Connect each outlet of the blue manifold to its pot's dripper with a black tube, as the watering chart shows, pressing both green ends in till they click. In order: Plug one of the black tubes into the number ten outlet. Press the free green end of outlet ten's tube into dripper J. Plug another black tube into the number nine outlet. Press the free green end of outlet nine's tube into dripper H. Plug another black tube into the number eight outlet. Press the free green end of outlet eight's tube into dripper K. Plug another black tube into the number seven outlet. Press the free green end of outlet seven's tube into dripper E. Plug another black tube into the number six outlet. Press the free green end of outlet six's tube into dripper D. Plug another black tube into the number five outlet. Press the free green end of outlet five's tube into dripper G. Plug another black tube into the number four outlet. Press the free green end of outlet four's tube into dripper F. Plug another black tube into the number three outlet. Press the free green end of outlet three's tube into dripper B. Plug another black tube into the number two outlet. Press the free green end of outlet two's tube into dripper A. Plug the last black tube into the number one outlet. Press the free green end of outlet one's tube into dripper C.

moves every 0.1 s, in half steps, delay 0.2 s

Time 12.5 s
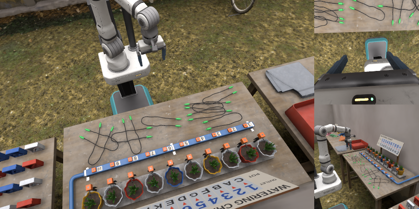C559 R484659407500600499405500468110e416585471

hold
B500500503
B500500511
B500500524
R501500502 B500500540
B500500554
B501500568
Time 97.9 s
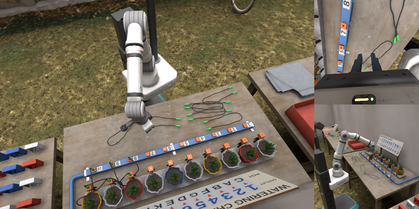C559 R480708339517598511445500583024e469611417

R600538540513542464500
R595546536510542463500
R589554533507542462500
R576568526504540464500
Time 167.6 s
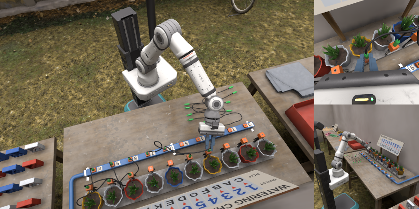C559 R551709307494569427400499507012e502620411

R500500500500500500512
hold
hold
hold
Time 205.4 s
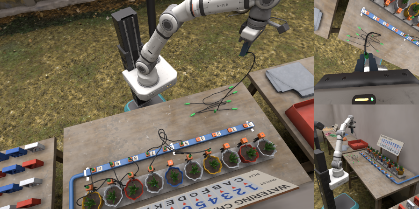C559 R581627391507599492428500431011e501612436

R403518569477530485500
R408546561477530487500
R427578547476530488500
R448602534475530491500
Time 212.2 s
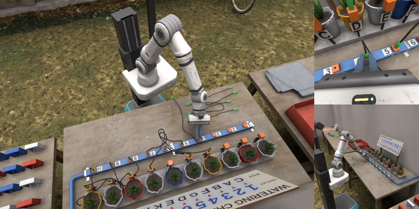C559 R544730330501567426400500499011e503618416

hold
hold
hold
hold
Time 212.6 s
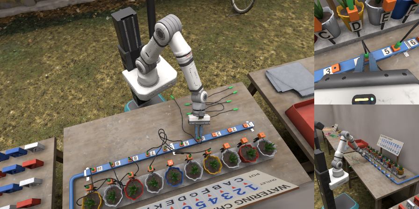C559 R544730330501567426400500499011e503618416

hold
hold
hold
hold
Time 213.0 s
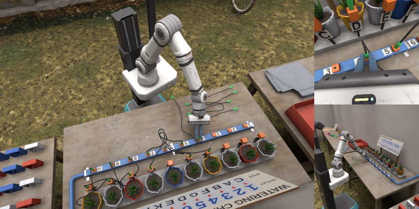C559 R544730330501567426400500499011e503618416

hold
hold
hold
R500500500500500500513
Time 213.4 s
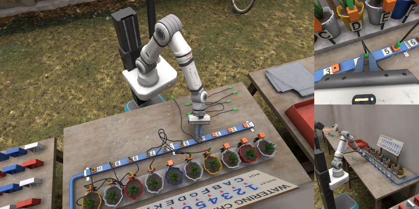C559 R544730330501567426400500499011e503618416

hold
hold
hold
hold
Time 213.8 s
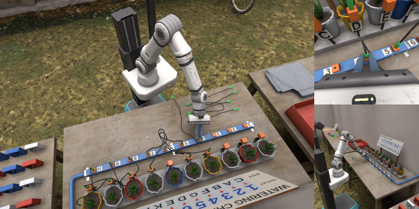C559 R544730330501567426400500499024e503618416

R498492513502498499500
R493482535
R485478557512498501500
R478482570528494501500
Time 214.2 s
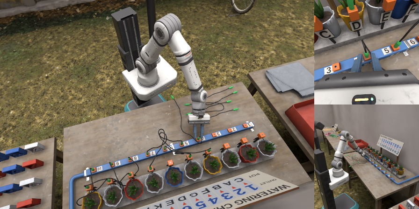C559 R543728335502569427400500498024e501616419

R475488569534490500500
R478492561532490501500
R482496552530492502500
R481500550530492502500
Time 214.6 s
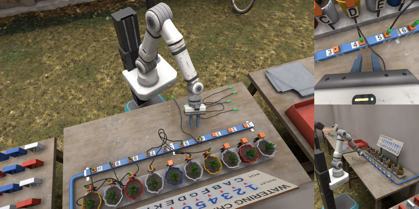C559 R539725347504582443400500492024e491610428

R478500554533492503500
R477500559536492504500
R472502571544488506500
R464506586552486509500
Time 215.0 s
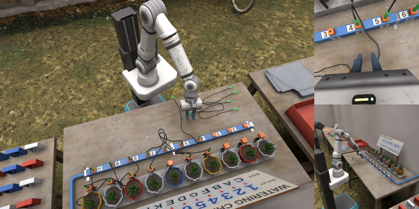C559 R534725359505593464401500486024e485608433

R460508597557484511500
R458510601560484512500
R458512601562484515500
R455514600563484517500
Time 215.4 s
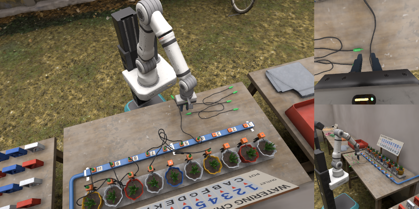C559 R525727379499600503403500475024e482607433

R454520598562484520500
R452524599558482521500
R460528584551484521500
R470532559541488519500
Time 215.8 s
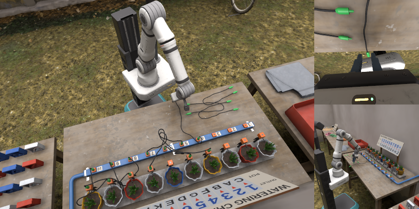C559 R515731400482588544407500463024e488611425

R481526532527494513500
R493512513512498505500
hold
hold
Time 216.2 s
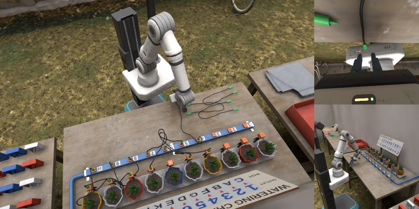C559 R511736409472575560410500457024e495616416

hold
hold
R503516501500498500500
R504534500500494500500
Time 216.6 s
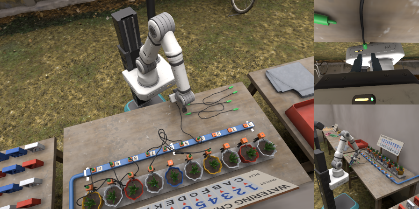C559 R511737409472575560410500457024e495616416

R504534498
R502526499
R498516501
R500508500
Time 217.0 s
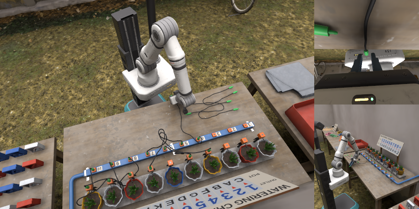C559 R512743409470574560411500455024e499619411

hold
hold
hold
R500500500500500500476
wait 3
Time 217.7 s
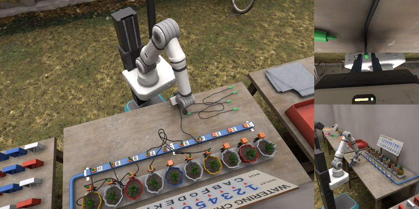C559 R512744409470575560411500455019e500619411

hold
hold
R499486498
R498462496
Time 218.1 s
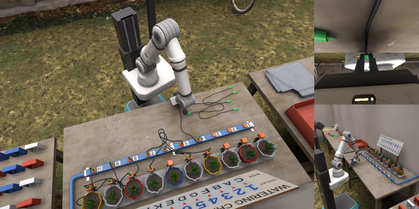C559 R512744409470575560411500455011e500619411

R495438487494500497500
R493420470485498492500
R490414451477498490500
R488420434472496485500
